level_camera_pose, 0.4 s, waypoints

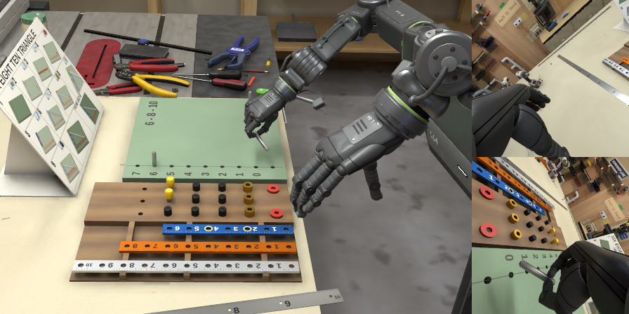R 67 733 1229, -27 95 15, -75 -11 -65, 0, tips 14 29 90, 16 46 92, 5 37 53, -9 36 47, -18 35 43. L 137 435 594, 0 100 0, 98 0 17, 81, tips 13 10 103, 18 -89 104, 3 -90 105, -11 -90 102, -24 -88 86. Base. Camera 829, 2 54 84, 100 -3 0
R517683557473595515425489435000t500500500i500500500m500500500r500500500l500500500 L534609398500600500598500517081t500500500i500500500m500500500r500500500l500500500 B500500500

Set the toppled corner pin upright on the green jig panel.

R515681555463592513452493413000t501506498i501494497 L534609399500600500598500518081
